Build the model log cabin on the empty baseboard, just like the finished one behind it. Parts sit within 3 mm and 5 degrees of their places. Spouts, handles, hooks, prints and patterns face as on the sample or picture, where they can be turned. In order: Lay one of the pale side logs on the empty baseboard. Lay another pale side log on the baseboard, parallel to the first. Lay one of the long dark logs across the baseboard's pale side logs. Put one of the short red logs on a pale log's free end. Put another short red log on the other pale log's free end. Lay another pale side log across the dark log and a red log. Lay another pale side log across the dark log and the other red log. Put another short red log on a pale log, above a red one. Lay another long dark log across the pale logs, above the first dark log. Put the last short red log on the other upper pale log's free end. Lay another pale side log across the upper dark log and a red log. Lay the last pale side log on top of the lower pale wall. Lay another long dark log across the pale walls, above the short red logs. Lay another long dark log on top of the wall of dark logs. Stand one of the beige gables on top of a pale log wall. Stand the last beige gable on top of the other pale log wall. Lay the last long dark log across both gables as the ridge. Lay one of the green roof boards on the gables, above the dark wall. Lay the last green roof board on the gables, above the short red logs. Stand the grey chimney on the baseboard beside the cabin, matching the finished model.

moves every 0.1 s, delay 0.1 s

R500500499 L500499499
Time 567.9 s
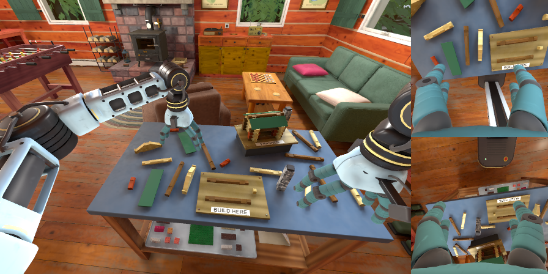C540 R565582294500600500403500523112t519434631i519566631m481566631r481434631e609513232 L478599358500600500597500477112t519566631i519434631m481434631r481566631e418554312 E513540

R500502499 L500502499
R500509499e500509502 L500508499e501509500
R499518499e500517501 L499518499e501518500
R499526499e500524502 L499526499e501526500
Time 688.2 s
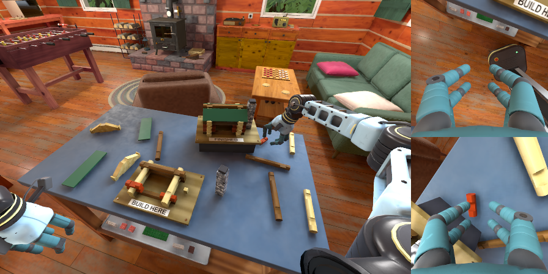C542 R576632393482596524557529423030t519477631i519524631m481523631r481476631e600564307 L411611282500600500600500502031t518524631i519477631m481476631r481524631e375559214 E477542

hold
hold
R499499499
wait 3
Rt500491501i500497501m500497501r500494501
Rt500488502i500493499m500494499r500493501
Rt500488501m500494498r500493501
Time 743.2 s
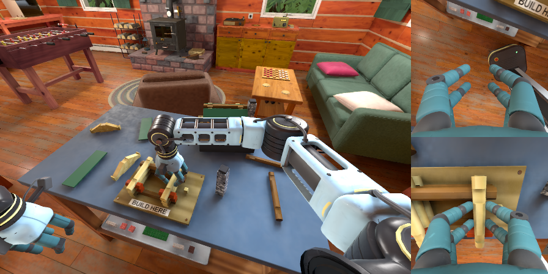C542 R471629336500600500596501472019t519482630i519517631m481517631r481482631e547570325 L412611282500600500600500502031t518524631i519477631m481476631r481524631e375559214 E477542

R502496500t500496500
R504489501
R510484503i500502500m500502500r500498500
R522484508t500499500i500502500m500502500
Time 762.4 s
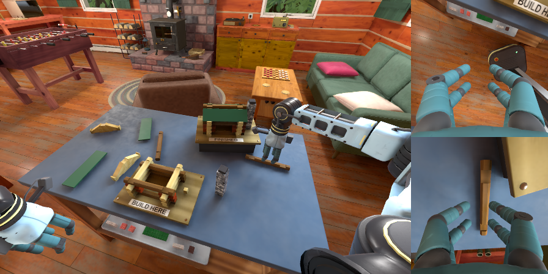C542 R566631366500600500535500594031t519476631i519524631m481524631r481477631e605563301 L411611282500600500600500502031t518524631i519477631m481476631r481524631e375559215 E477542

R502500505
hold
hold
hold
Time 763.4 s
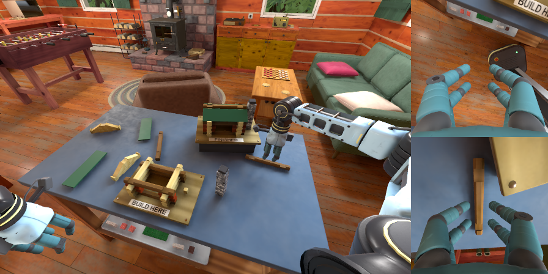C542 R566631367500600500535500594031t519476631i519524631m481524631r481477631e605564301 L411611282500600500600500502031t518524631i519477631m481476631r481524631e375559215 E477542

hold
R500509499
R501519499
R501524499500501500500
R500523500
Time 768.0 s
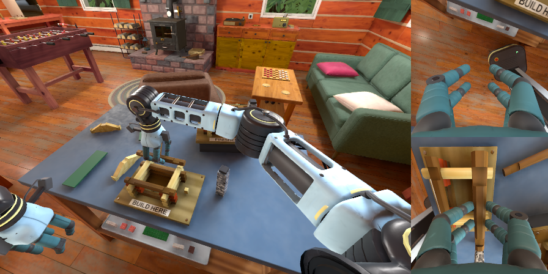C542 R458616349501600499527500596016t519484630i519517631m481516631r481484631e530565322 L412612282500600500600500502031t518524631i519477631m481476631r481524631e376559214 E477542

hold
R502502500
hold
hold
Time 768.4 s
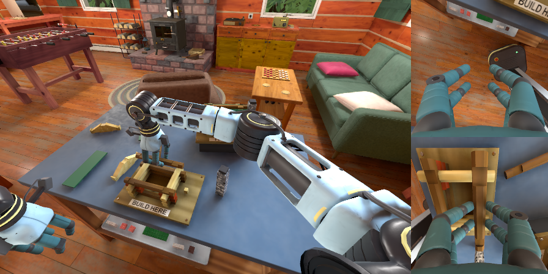C542 R457619349500600500527500596016t519484630i519517631m481516631r481484631e529566322 L412612282500600500600500502031t518524631i519477631m481476631r481524631e375559214 E477542

hold
hold
R503499499
R503499499
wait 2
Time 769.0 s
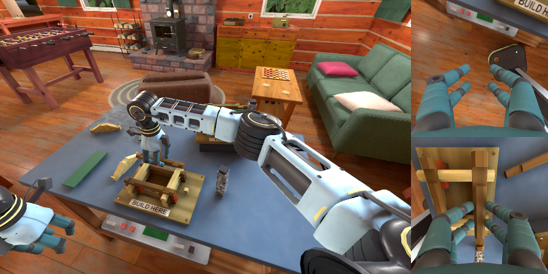C542 R458619349500600500527500596016t519484630i519517631m481516631r481484631e530566322 L412612282500600500600500502031t518524631i519477631m481476631r481524631e375559214 E477542

hold
R502505500501500500500
R502510500
R502514499
R501514499
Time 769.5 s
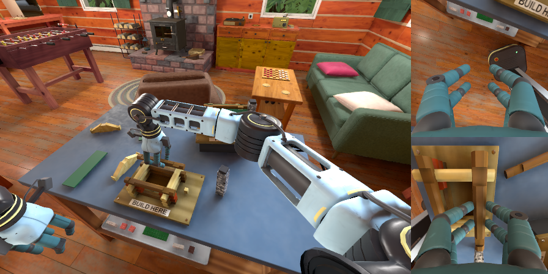C542 R458622349500600501527499596016t519484630i519517631m481516631r481484631e530567322 L412612282500600500600500502031t518524631i519477631m481476631r481524631e375559214 E477542

R501512499
R501510499
R501508499501500500500
R502506499
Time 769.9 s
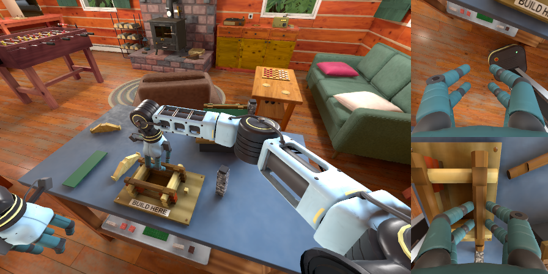C542 R458626349500600501527499596016t519484630i519517631m481516631r481484631e530569321 L412612282500600500600500502031t518524631i519477631m481476631r481524631e375559214 E477542

hold
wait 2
R501500500t500507498i500487495m500488496r500511496
Rt500502500i500496499m500496499r500504499
Rt500499500i500501500m500501500r500499500
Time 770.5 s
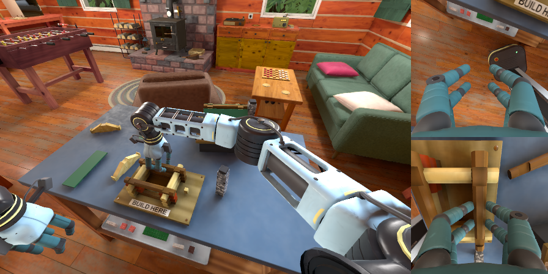C542 R458627349500600501527499596016t519484631i519517631m481516631r481484631e530569321 L412612282500600500600500502031t518524631i519477631m481476631r481524631e375559214 E477542

Rt500497500i500503500m500503500r500497500
R501499499t500495500i500505500m500505500r500495500
R501496499t500494500i500506500m500506500r500494500
R501487499
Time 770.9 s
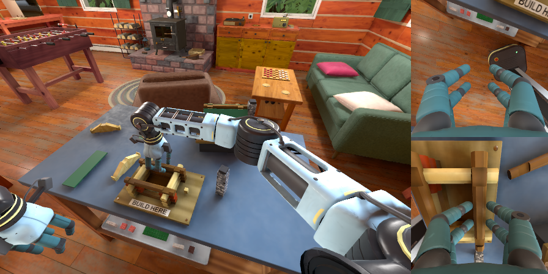C542 R458626349500600501527499596026t519479631i519521631m481521631r481479631e530569321 L412612282500600500600500502031t518524631i519477631m481476631r481524631e375559214 E477542

R503478499i500502500
R508468496m500501500r500499500
R515462491
R529461482499500500500
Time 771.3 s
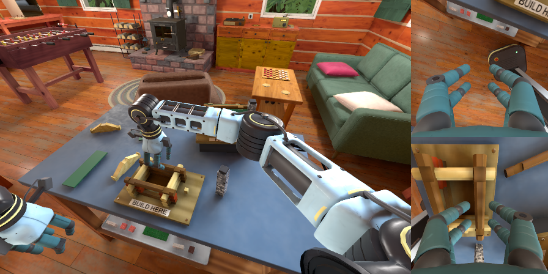C542 R460617348500600502527498596031t519476631i519524631m481524631r481476631e533565323 L412612282500600500600500502031t518524631i519477631m481476631r481524631e375559214 E477542

R542465474
R550471468
R553475466
R551478467
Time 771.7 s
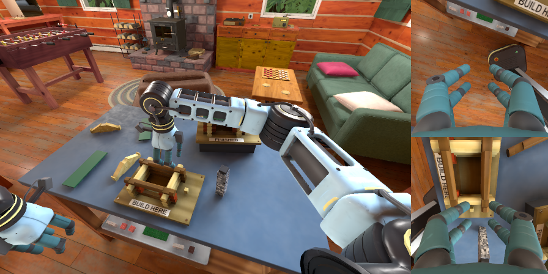C542 R475605338499600502527498596031t519476631i519524631m481524631r481476631e550562326 L412611282500600500600500502031t518524631i519477631m481476631r481524631e375559214 E477542

R546481470498500499500
R537485476
R528489482
R517493489
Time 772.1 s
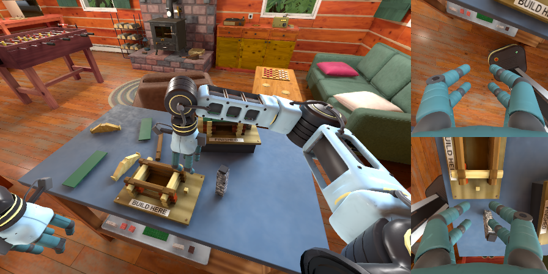C542 R489599329499600501527499596031t519476631i519524631m481524631r481476631e564561325 L411611282500600500600500502031t518524631i519477631m481476631r481524631e375559214 E477542

hold
hold
hold
hold
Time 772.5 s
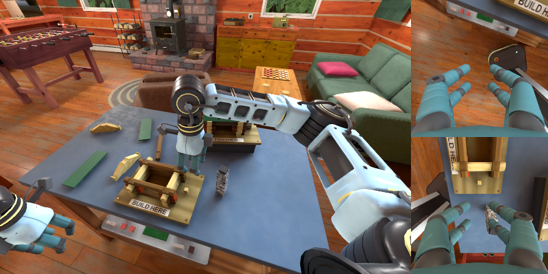C542 R491599328500600500527500596031t519476631i519524631m481524631r481476631e565561325 L411612282500600500600500502031t518524631i519477631m481476631r481524631e375559214 E477542

hold
hold
R500500499
hold
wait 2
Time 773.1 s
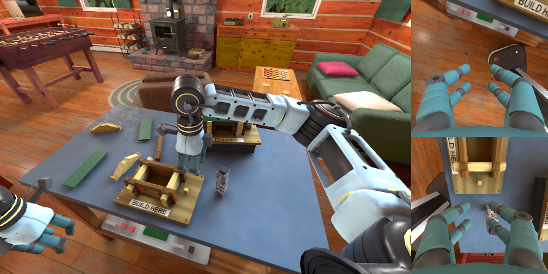C542 R490599328500600500527500596031t519476631i519524631m481524631r481476631e565561325 L412612282500600500600500502031t518524631i519477631m481476631r481524631e375559214 E477542

hold
B500502496
B499506490
B498511482
B498515474
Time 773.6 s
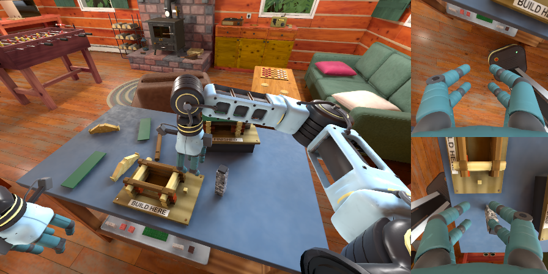C542 R490599327500600500527500596031t519476631i519524631m481524631r481476631e565561324 L411611282500600500600500502031t518524631i519477631m481476631r481524631e374559215 E477542

B498519467
B497523460
B496527454
B496530448
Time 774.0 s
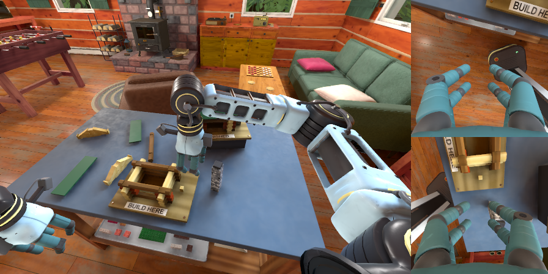C542 R490599327500600500527500596031t519476631i519524631m481524631r481476631e565561323 L411611282500600500600500502031t518524631i519477631m481476631r481524631e373559216 E477542

B496533442
B496536436
B496539432
B496542428
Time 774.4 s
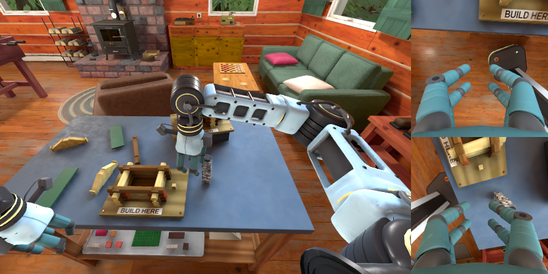C542 R490599328500600500527500596031t519476631i519524631m481524631r481476631e565561322 L411611282500600500600500502031t518524631i519477631m481476631r481524631e373559217 E477542

B496544424
B496546421
B496547419
B496548418
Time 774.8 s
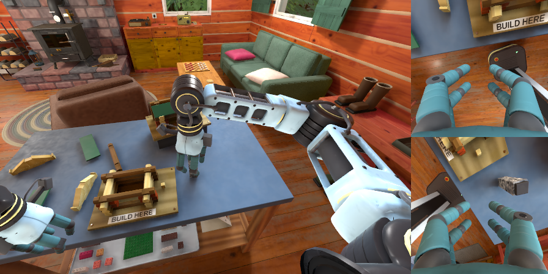C542 R490599328500600500527500596031t519476631i519524631m481524631r481476631e566561322 L411611282500600500600500502031t518524631i519477631m481476631r481524631e373559217 E477542

B496548417
B496548416
B496548417
B496547418
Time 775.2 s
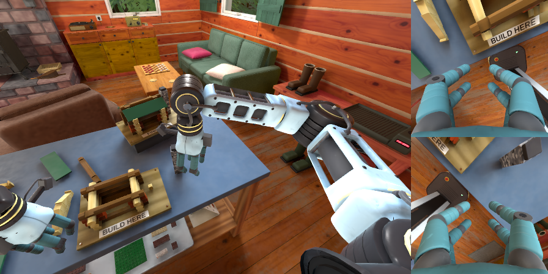C542 R490599328500600500527500596031t519476631i519524631m481524631r481476631e566561322 L411612282500600500600500502031t518524631i519477631m481476631r481524631e373559217 E477542

B496546420
B496544423
B496543426
B496540429
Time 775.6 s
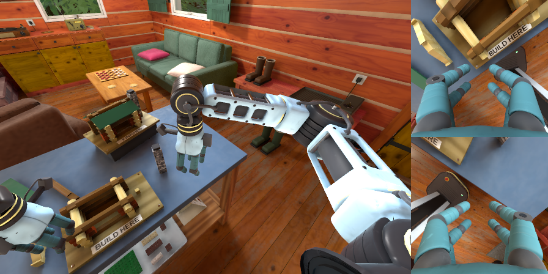C542 R490599328500600500527500596031t519476631i519524631m481524631r481476631e566561322 L411612282500600500600500502031t518524631i519477631m481476631r481524631e373559217 E477542

B496538434
B496535439
B496532445
B496528451
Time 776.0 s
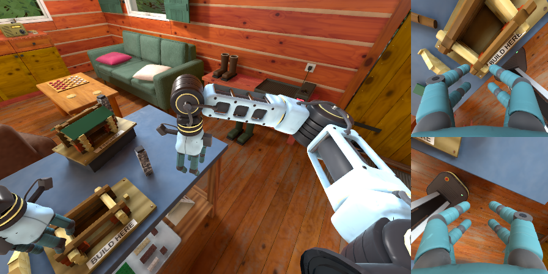C542 R491599328500600500527500596031t519476631i519524631m481524631r481476631e566561323 L412612282500600500600500502031t518524631i519477631m481476631r481524631e374559216 E477542

B497525457
B497521464
B498517471
B498512478
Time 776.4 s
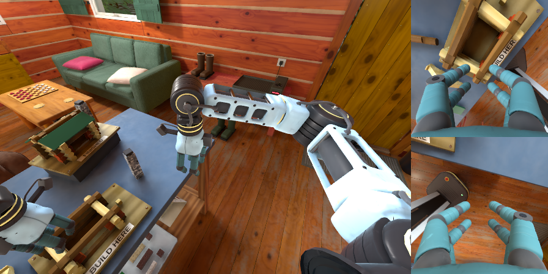C542 R491599328500600500527500596031t519476631i519524631m481524631r481476631e565561324 L412612282500600500600500502031t518524631i519477631m481476631r481524631e375559216 E477542

B499508485
B499504493
hold
hold
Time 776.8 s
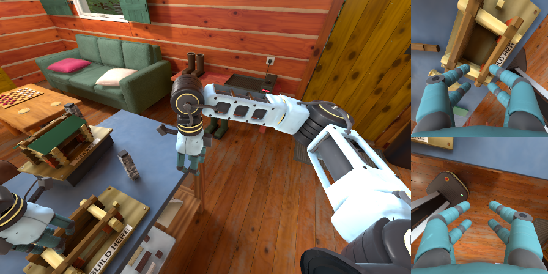C542 R491599328500600500527500596031t519476631i519524631m481524631r481476631e565561325 L412612282500600500600500502031t518524631i519477631m481476631r481524631e375559215 E477542

hold
E510500
E534500
E567500
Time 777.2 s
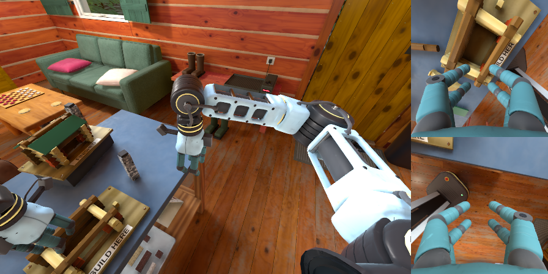C542 R493599328500600500529500596031t519476631i519524631m481524631r481476631e567561324 L413612284500600500600500500031t518524631i519477631m481476631r481524631e375559217 E478542

E600500
E626500
E641500
E643500
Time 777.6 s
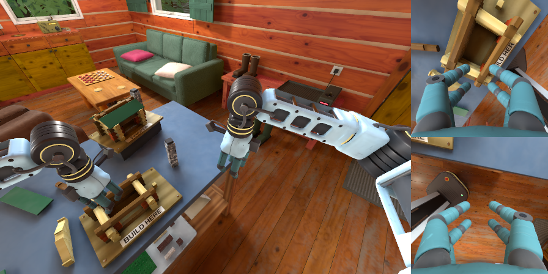C542 R534599322500600500566500575031t519476631i519524631m481524631r481476631e599561287 L443611315500600500591500458031t518524631i519477631m481476631r481524631e380559270 E503542

E632500
E609500
E576500
hold
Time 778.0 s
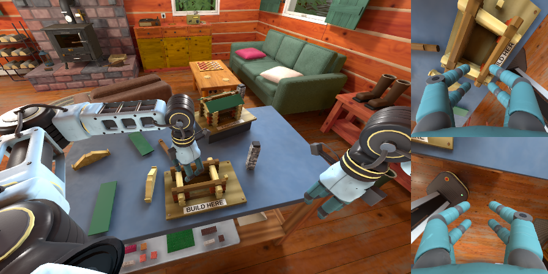C542 R576599290500600500596500529031t519476631i519524631m481524631r481476631e614561227 L495612332500600500556500417031t518524631i519477631m481476631r481524631e419559327 E534542

hold
hold
hold
hold
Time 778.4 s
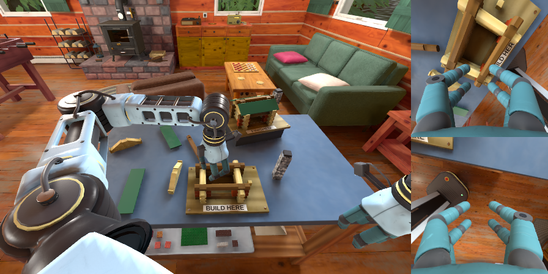C542 R582599283500600500598500520031t519476631i519524631m481524631r481476631e613561215 L505612332500600500547500412031t518524631i519477631m481476631r481524631e429559334 E540542

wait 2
L492500504
L482501511
L471502518
L463503523
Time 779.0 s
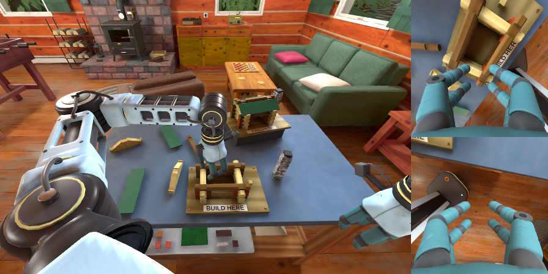C542 R582599283500600500598500520031t519476631i519524631m481524631r481476631e613561215 L502612335500600500547500412031t518524631i519477631m481476631r481524631e423559331 E540542

L456504528
L451505532
L449505534
L448505533
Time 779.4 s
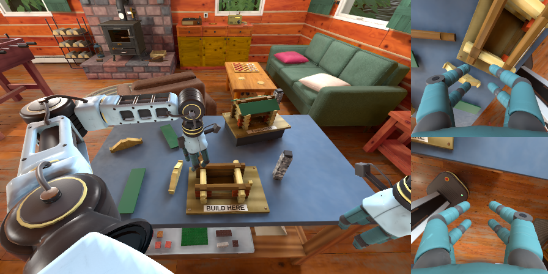C542 R582599283500600500598500520031t519476631i519524631m481524631r481476631e614561215 L486614345501600500547499412031t518524631i519477631m481476631r481524631e411558322 E540542

L448504533
L448504533
L449504534
L449504534
